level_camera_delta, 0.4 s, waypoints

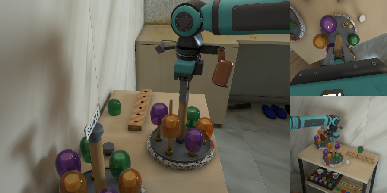R 118 340 637, 0 100 0, 33 0 94, 27. Camera 1316, 0 47 88, 100 0 0

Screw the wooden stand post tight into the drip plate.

R500499499500493500510
